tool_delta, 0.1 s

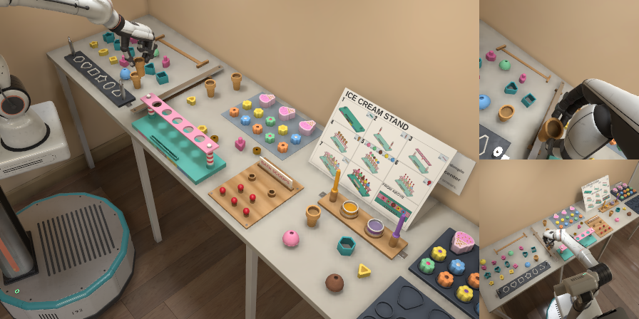R -394 986 1556, -2 100 0, 75 2 66, 36, tips 21 34 177, 34 94 178, 8 89 178, -15 61 80, -31 59 72. Base. Camera 1204, 0 70 71, 100 0 0

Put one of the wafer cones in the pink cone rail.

R448487496501499500485t501512498i499495499m500494497r500501500l501500500 B500500500
